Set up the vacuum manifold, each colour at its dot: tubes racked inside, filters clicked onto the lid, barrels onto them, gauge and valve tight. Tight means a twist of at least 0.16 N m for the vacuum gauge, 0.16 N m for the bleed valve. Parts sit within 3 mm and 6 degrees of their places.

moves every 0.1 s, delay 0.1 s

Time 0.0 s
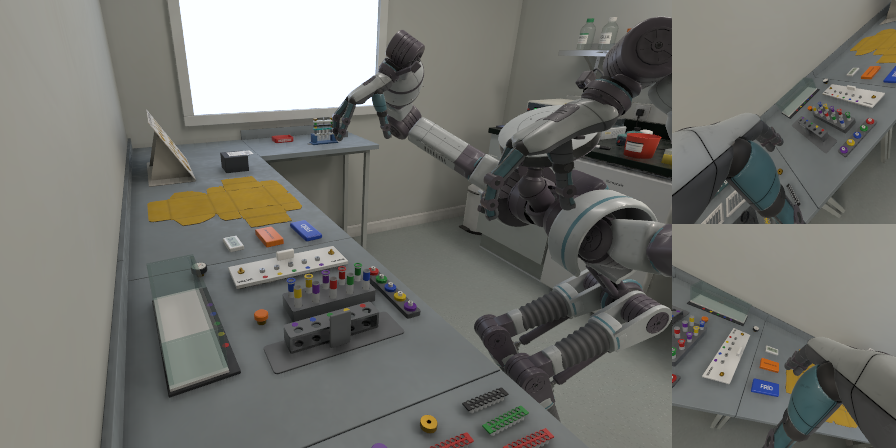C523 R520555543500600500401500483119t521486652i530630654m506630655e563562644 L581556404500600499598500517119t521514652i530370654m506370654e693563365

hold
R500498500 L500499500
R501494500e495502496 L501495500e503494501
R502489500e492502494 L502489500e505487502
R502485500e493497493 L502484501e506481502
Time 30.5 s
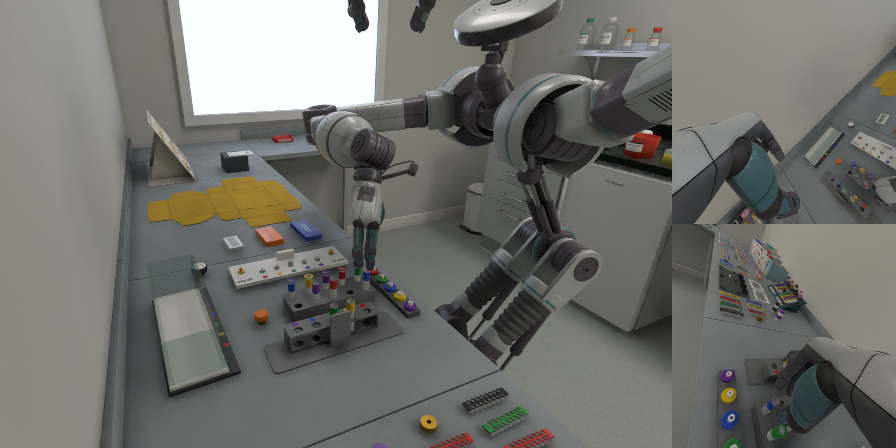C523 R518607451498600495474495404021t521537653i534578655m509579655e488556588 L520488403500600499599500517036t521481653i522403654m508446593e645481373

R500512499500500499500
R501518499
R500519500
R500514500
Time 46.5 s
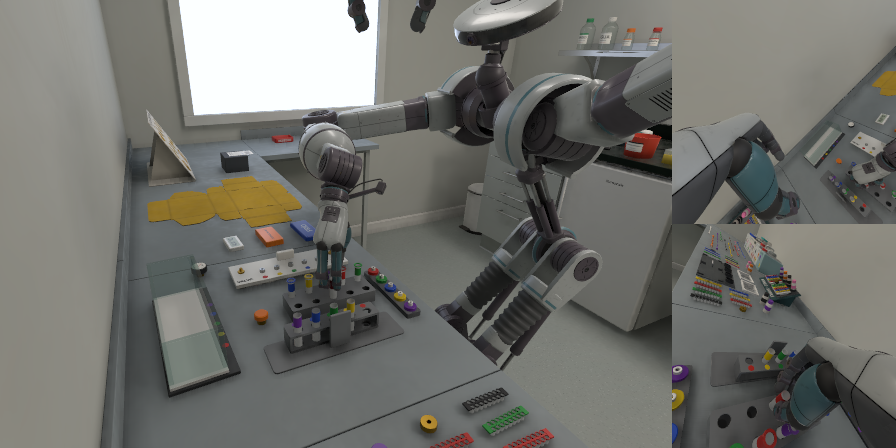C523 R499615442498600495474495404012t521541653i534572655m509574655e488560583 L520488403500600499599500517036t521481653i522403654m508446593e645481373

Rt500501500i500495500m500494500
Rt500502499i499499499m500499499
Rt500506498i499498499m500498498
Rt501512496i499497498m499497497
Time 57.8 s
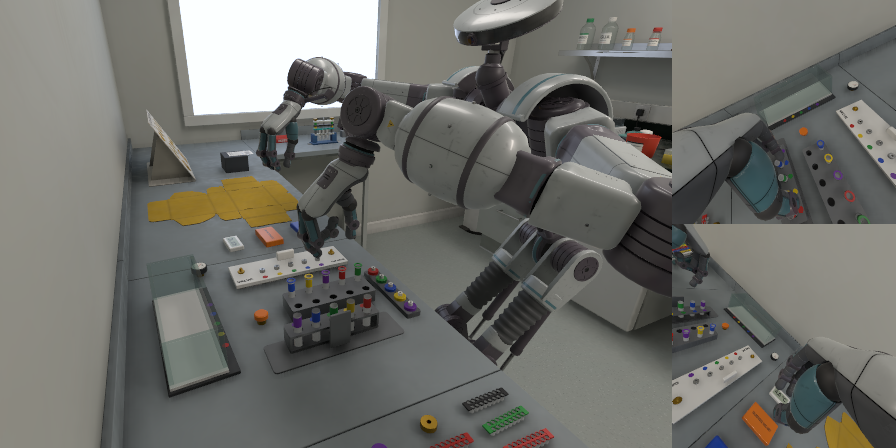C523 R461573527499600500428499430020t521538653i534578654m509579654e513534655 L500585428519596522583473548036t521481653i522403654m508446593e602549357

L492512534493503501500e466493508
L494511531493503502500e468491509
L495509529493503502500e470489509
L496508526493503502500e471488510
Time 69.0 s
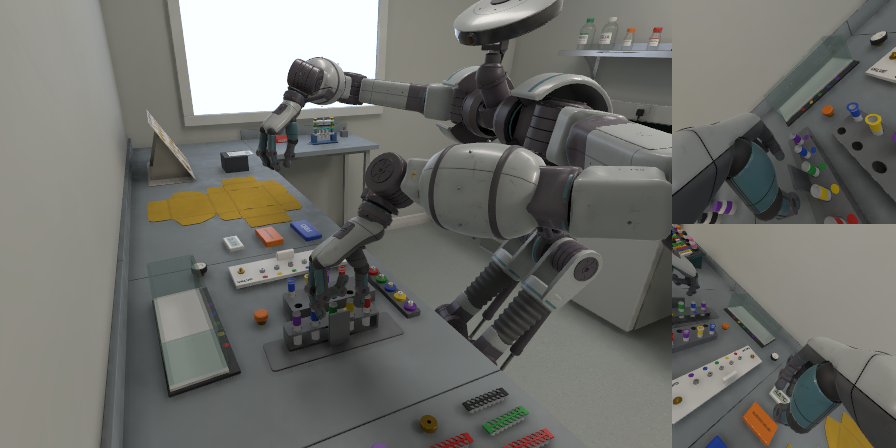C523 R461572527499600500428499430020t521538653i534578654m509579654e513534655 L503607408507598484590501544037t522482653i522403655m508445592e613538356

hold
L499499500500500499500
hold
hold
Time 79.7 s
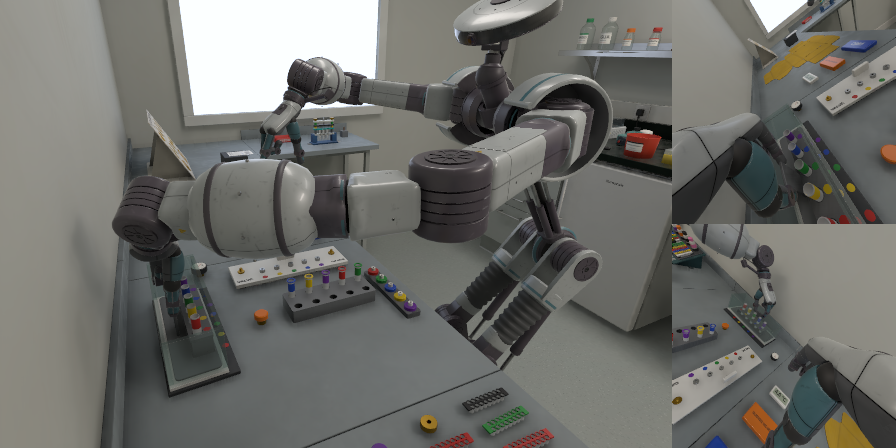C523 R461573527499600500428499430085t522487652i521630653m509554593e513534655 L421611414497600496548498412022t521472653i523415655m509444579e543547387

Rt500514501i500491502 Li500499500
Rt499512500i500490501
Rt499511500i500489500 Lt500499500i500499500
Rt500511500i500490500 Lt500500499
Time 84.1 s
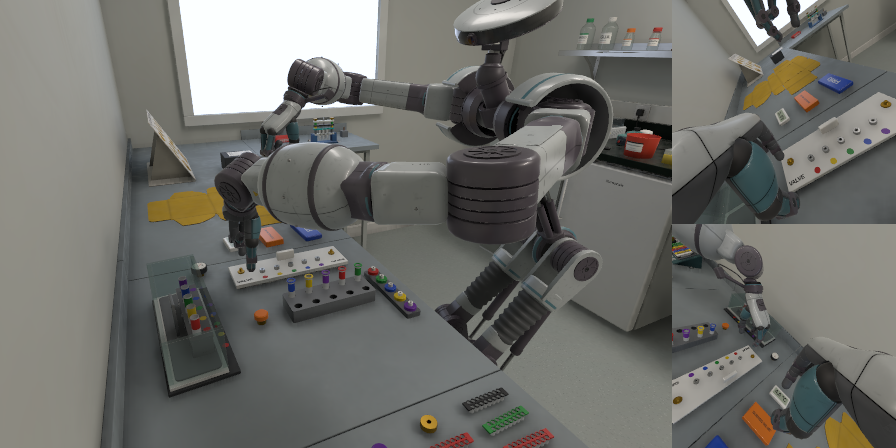C523 R461573527499600500428499430022t521529653i523587655m509554593e513534655 L448613459498600499545500411037t522481653i521403655m509446593e554544378

hold
hold
hold
Lt500501501i500498501m500500501
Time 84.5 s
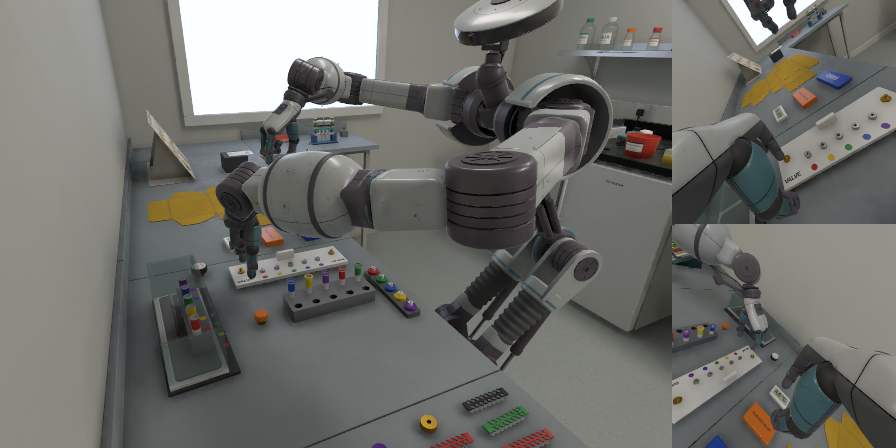C523 R461572527499600500428499430022t521529653i523587655m509554593e513534655 L448615459498600499545500411037t522481653i521403655m509446593e554545378

Lt500508502i502490502m499499514
Lt500519501i505483501m498483541
Lt500527499i510475499m499455556
Lt500524497m501431545
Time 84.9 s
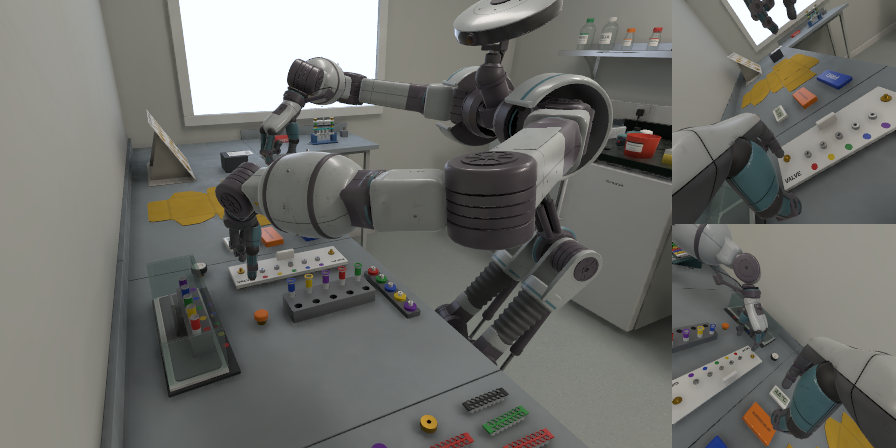C523 R461573527499600500428499430022t521529653i523587655m509554593e513534655 L448615459498600499545500411050t522489655i523393656m508444610e554545378

Lt500515497i507487498m502447520
Li504493498m502466503
Li502496499m501486499
hold
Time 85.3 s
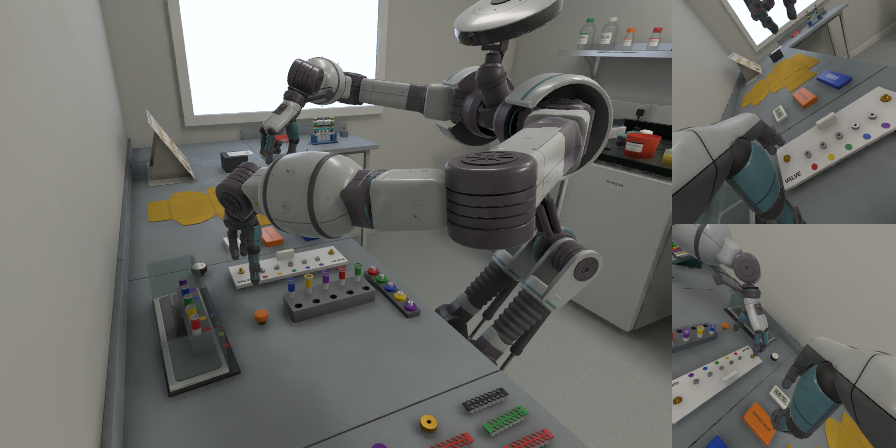C523 R461573527499600500428499430022t521529653i523587655m509554593e513534655 L448615459498600499545500411118t521513652i533372654m509378654e554545378

Lm500497500
hold
L501500501t500493501i500501500m500502500
L504500507t500490501i500505501m500506500
L508499513t500488501i500508501m500509500
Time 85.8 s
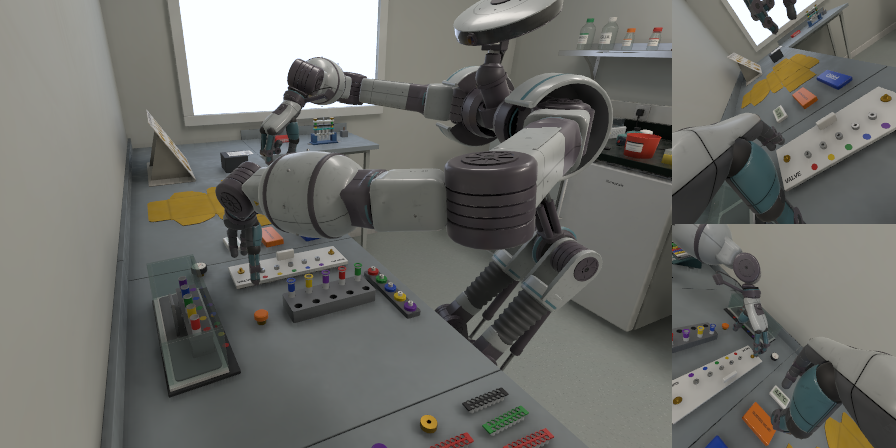C523 R461572527499600500428499430022t521529653i523587655m509554593e513534655 L448615459498600499545500411119t521512652i534371654m509370654e554545378

L510499517501501500500t500489500i500509500m500511500
L511498518t500489500i500510500m500511500
L511499518t500489500i500510500m500511500
L510499518t500489500i500510500m500511500e498495501
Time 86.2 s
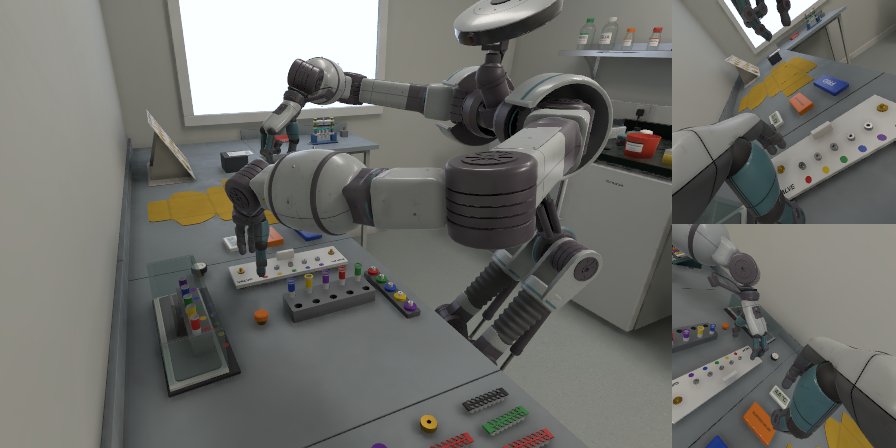C523 R461573527499600500428499430022t521529653i523587655m509554593e513534655 L452615466498600500545501410095t522497653i533382655m509383654e554545378

L511499518501501499500t500488500i500511500m500511500e497495502
L511498518t500488500i500511500m500511500
L510498517t500489500i500511500m500511500
L511499517t500491500i500511500m500511500
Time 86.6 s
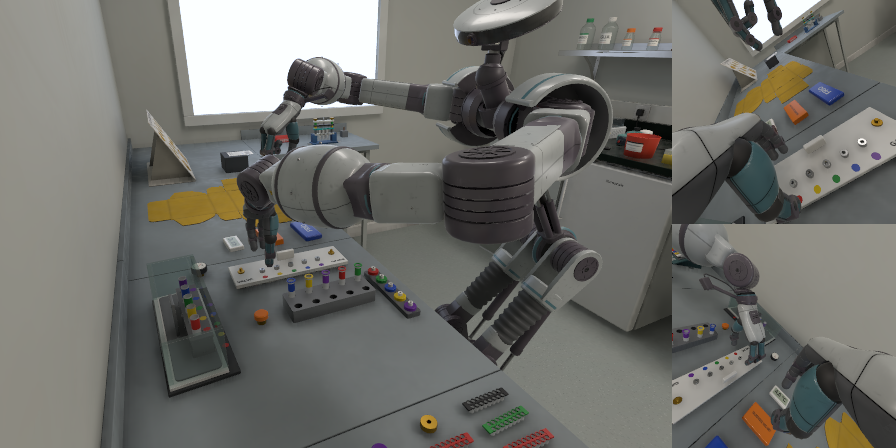C523 R461572527499600500428499430022t521529653i523587655m509554593e513534655 L457614473498600500544501410067t522483653i533395655m509396654e553543378

L511498517t500492500i500511500m500511500
L511498518501501500500t500492500i500511500m500511500
L510499518t500492500i500511500m500511500
L510499518t500492500i500511500m500511500
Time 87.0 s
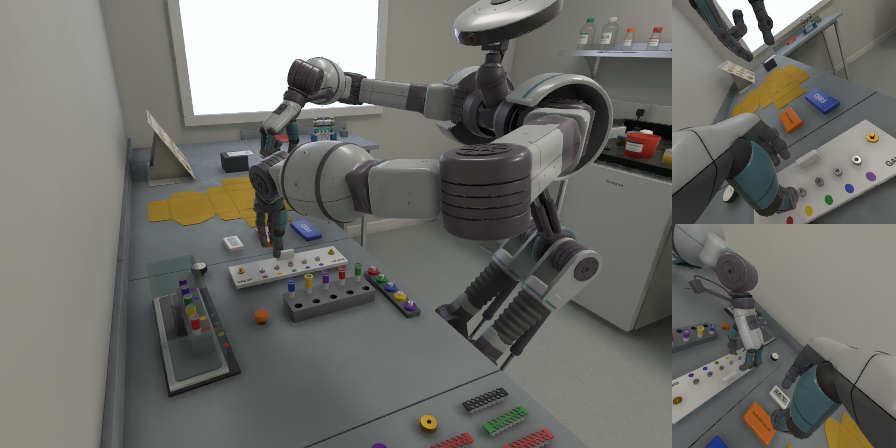C523 R461572527499600500428499430022t521529653i523587655m509554593e513534655 L461614481498600501544502410043t522473653i533409655m509410654e552543379

L510499517t500493500i500505500m500505500e496495503
L511499517t500498500i500505500m500504500e496495503
L507499511t500497500e497496502
Lt500495499i500504499m500504499
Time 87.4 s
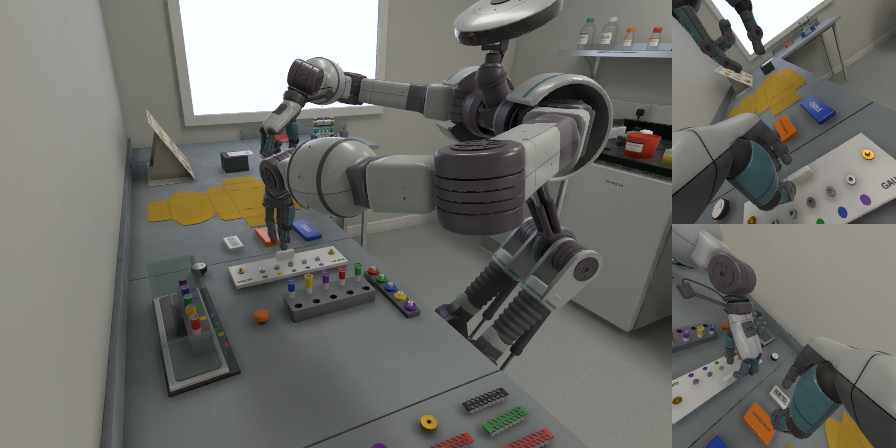C523 R461572527499600500428499430022t521529653i523587655m509554593e513534655 L465613488498600501543502410025t522465653i533419655m509419654e550541380

L500500500t500501500i500501500m500501500
Lt500499500i500501500
Lt500501501i500499501m500498501
Lm500499500
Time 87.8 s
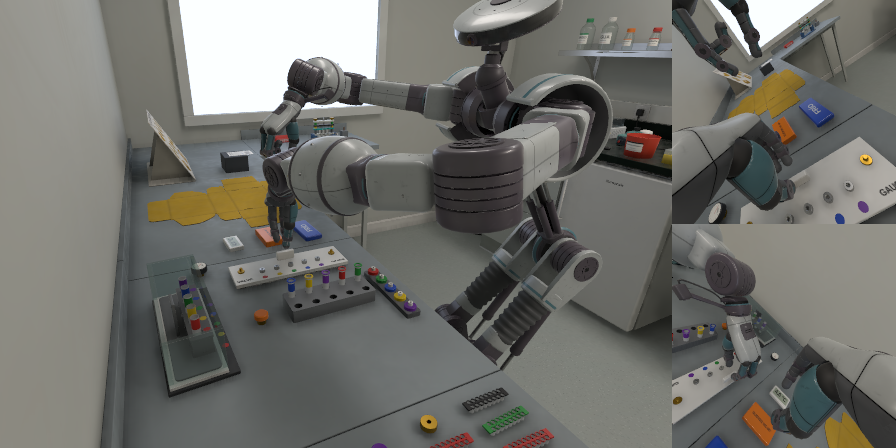C523 R461572527499600500428499430022t521529653i523587655m509554593e513535655 L466613489498600501543502410022t522464653i533421655m509422654e550541381

L501504500
L502513501501501499500
L503521501i500500499
L501524501501500500500
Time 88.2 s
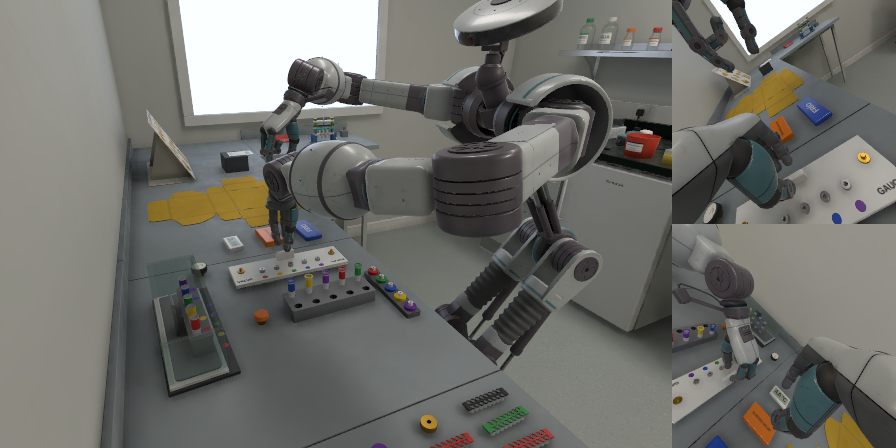C523 R461572527499600500428499430022t521529653i523587655m509554593e513535655 L467617489499600502543502410022t522463654i533421655m509421654e550542381

L501519500
L500509500
L500502500
hold
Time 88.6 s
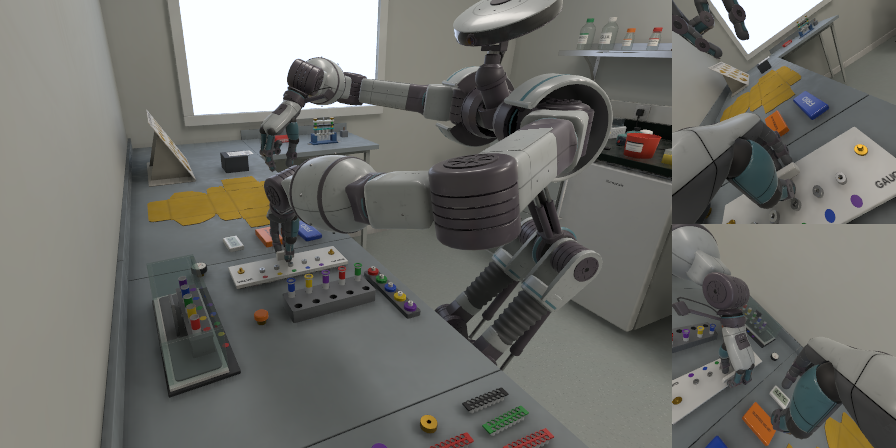C523 R461573527499600500428499430022t521529653i523587655m509554593e513535655 L467623489499600503543503410022t522463654i533421654m509421654e550547381

hold
L500500500t500496499i500502500m500503500
Lt500494499i500504500m500504500
Lm500504500
Lt500496500i500504500m500505500
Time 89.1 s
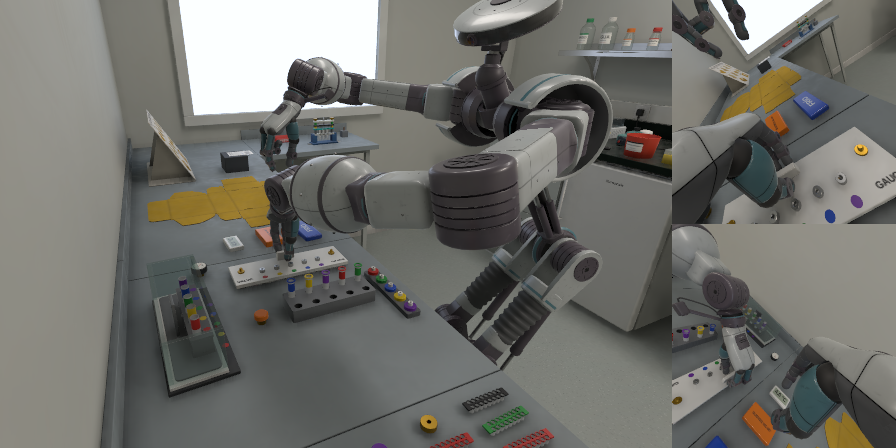C523 R461573527499600500428499430022t521529653i523587655m509554593e513535655 L467623489499600503543503410015t522459653i533423654m509424654e550547381

Li500504500m500501500
Lt500498500i500504500m500499500
Lt500499500i500504500
Lt501491497i499504498m500506498
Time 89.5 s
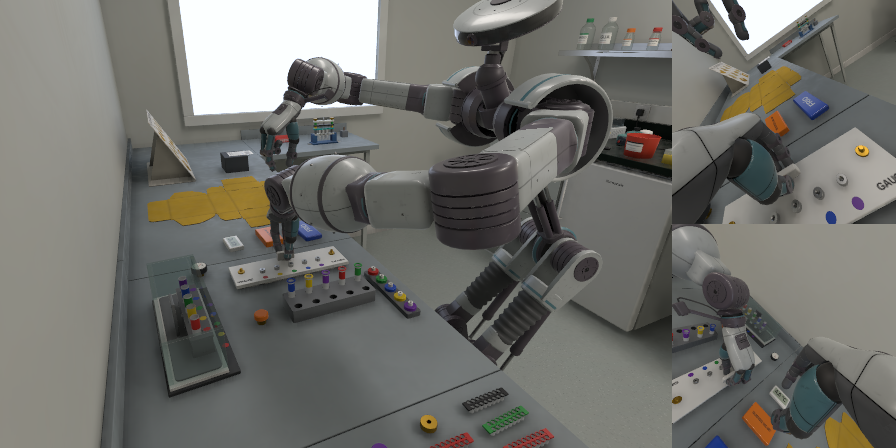C523 R461572527499600500428499430022t521529653i523587655m509554593e513535655 L467623490499600503543503410011t522457653i534427655m509425654e550547381

Lt502478492i498510496m499512495
Lt504467486i497515494m499517493
L500495500
L500485500i498515494e501491499
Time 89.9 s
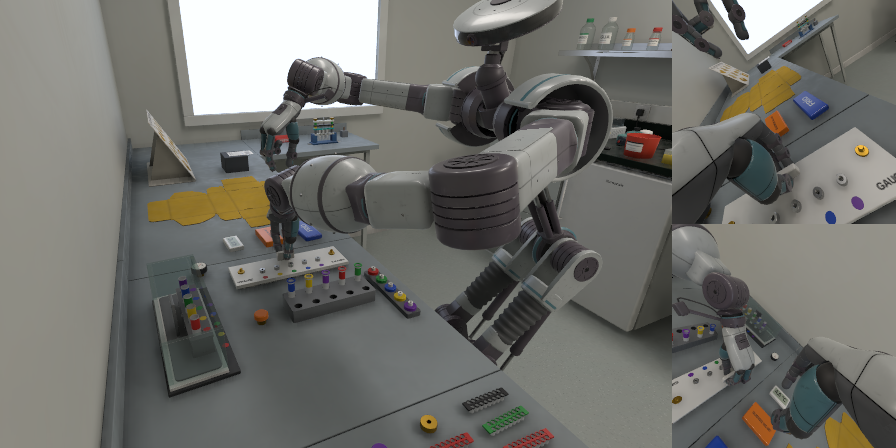C523 R461573527499600500428499430022t521529653i523587655m509554593e513535655 L467623489499600503543503410006t522454652i533428654m509428654e550547381

L500472500e501484499
L500460500e502480498
L498453498e502480498
L494451493e504481497
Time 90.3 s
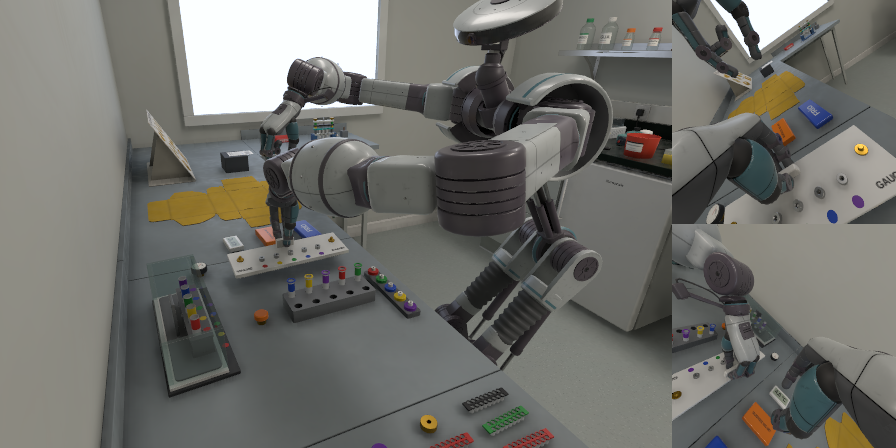C523 R461573527499600500428499430022t521529653i523587655m509554593e513534655 L467611489499600503543503410006t522455653i534429654m509429654e551541380

L490458485e506484496
L487468479500499499500e506488496
L487480477500495499500
L488488481500489500500
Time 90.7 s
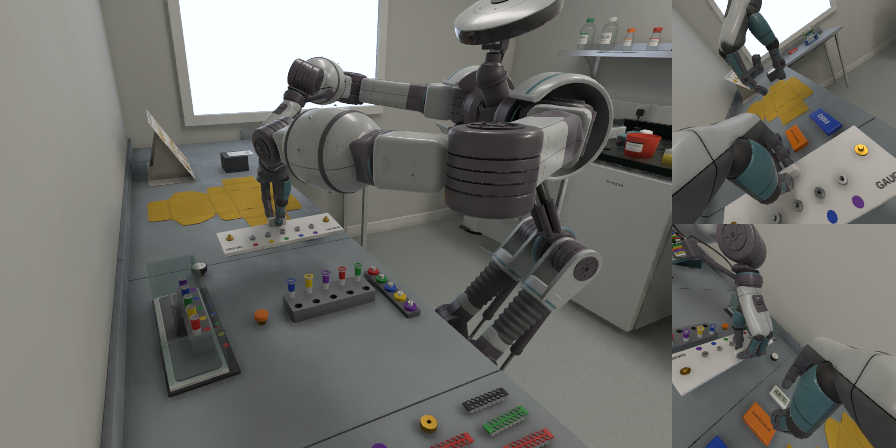C523 R461573527499600500428499430022t521529653i523587655m509554593e513534655 L463595483499600503544503410006t522455653i534429654m509429654e553535379

L491493486499484500500
L493497488499482500500
L491497486500482500500
L488498480500483500500e507491496
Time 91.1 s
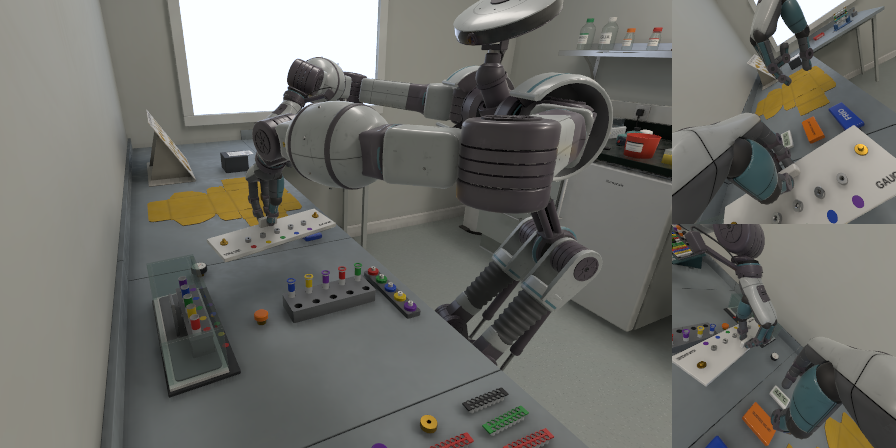C523 R461572527499600500428499430022t521529653i523587655m509554593e513534655 L459593476499600503563503423006t522455653i534429654m509429654e556532376

L485498476500483500500e506490497
L484498473499483500500
L483497471499483500500
L483498470499482500500
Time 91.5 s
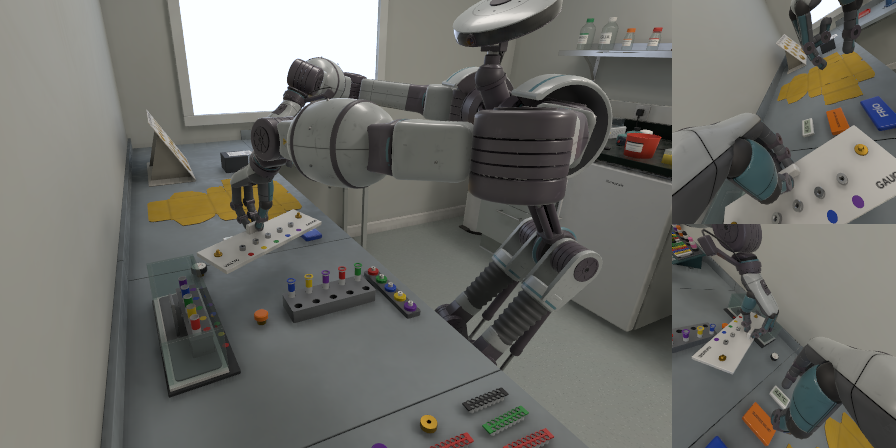C523 R461572527499600500428499430022t521529653i523587655m509554593e513535655 L452592466498600503581503441006t522455653i534429654m509429654e559529374

L482498471500482500500
L482498472500483500500e501496500
L482498471499483500500e500493501
L482498471499483500500
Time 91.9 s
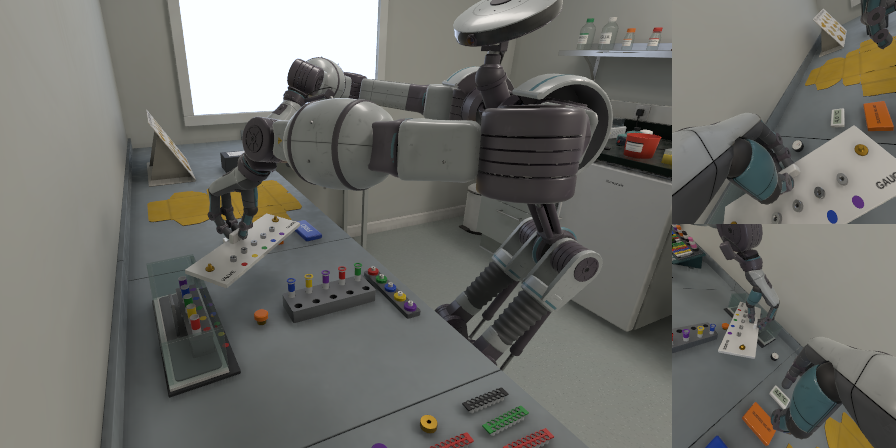C523 R461572527499600500428499430022t521529653i523587655m509554593e513535655 L445592453498600503593503464006t522455653i534429654m509429654e561528373

L482498472499482500500
L482498472499482500500
L482497471499483500500
L482498471499483500500e496496503
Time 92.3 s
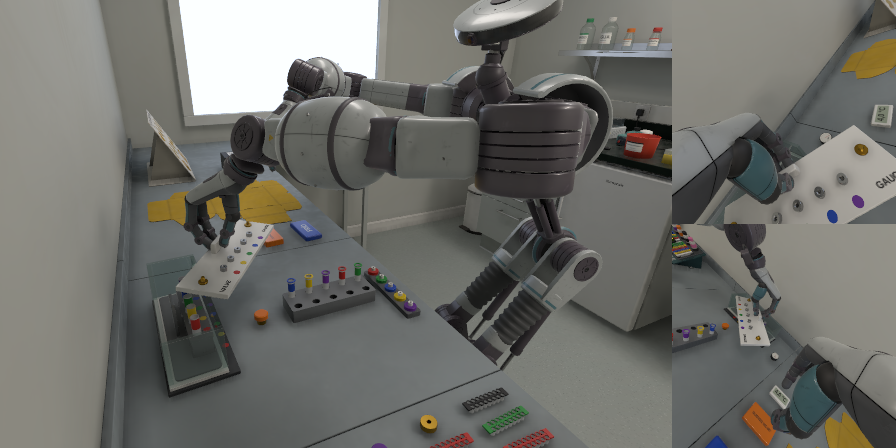C523 R461573527499600500428499430022t521529653i523587655m509554593e513534655 L437591441498600502599503489006t522455653i534429654m509429654e561527374

L482498471499482500500e492495506
L482498472500482500500e492495506
L482497472500482500500
L483499471499483499500
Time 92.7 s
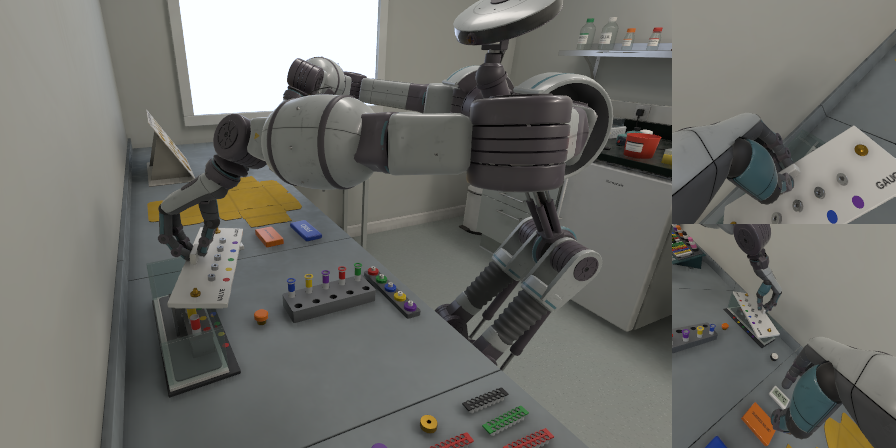C523 R461572527499600500428499430022t521529653i523587655m509554593e513534655 L429591428497600502599503515006t522455653i534429654m509429654e558526376

L482498472499483499500
L482498472499483500500
L485499476499485500500
L490502483499489500500
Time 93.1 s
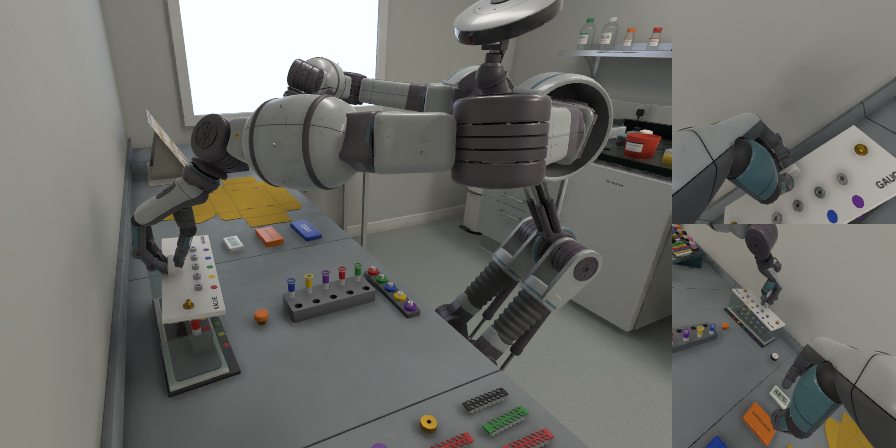C523 R461573527499600500428499430022t521529653i523587655m509554593e513534655 L422591416498600501592502539006t522455653i534429654m509429654e554526379

L494504491499494500500
hold
hold
L501498501500500500500
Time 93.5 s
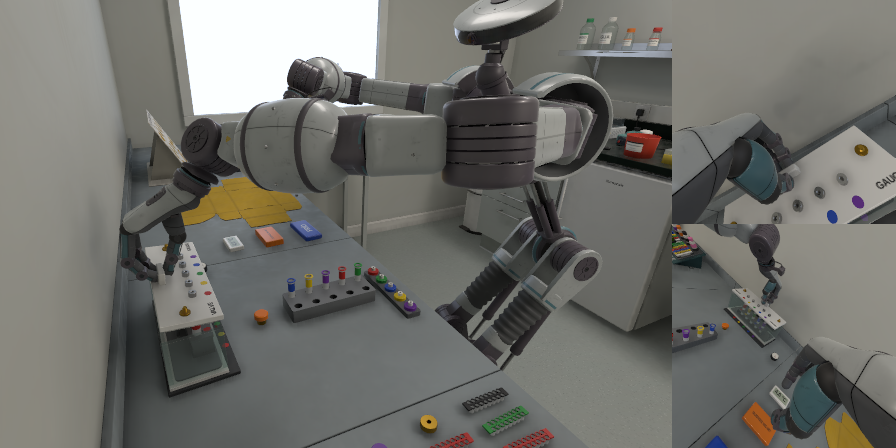C523 R461573527499600500428499430022t521529653i523587655m509554593e513534655 L419592412498600500588502547006t522455653i534429654m509429654e551526381

hold
L500500500
L498503499501500498500
L496505498501500497500e494498505
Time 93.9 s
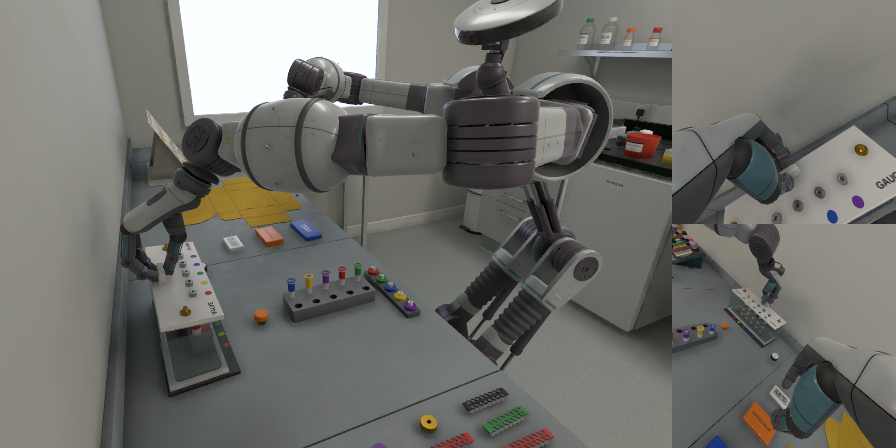C523 R461572527499600500428499430022t521529653i523587655m509554593e513534655 L419593412498600500588502547006t522455653i534429654m509429654e551526381

L495505499501500497500
L497504499501500497500
L499503500
L501503500
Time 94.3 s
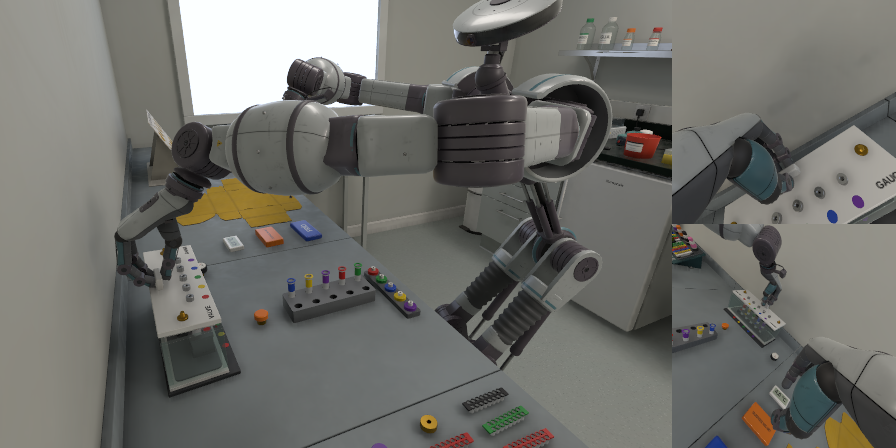C523 R461573527499600500428499430022t521529653i523587655m509554593e513535655 L418595412502600502588498547006t522455653i534429654m509429654e549527382

L504502499
L504501499
L502502499500500498500
L500504500500500496500
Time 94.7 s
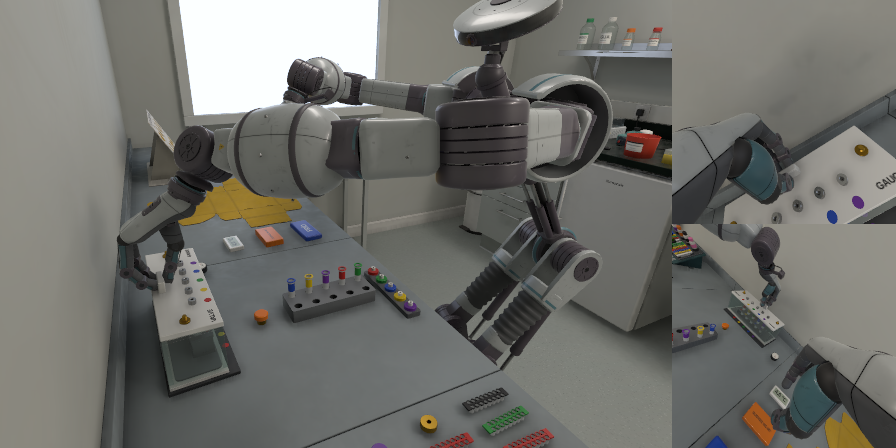C523 R461573527499600500428499430022t521529653i523587655m509554593e513535655 L419597411502600502588498547006t522455653i534429654m509429654e549527382

L498506501501500496500
L498506501
L500502500500500499500
Lt503468486i497513495
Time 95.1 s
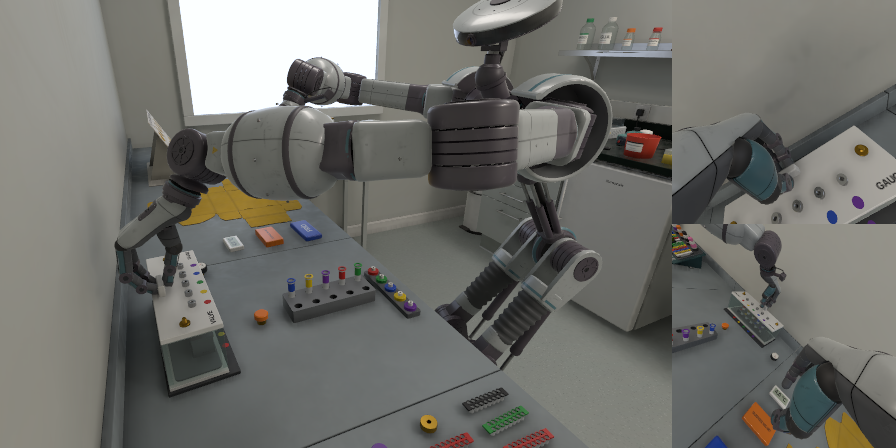C523 R461573527499600500428499430022t521529653i523587655m509554593e513535655 L418599412506600502588494547006t522455653i534429654m509429654e547528384

L500501500
hold
R506504495500501500500 L500502500t501482494i499508498m499507497
R518513486500503500500 Lt500498500i500501500m500501500
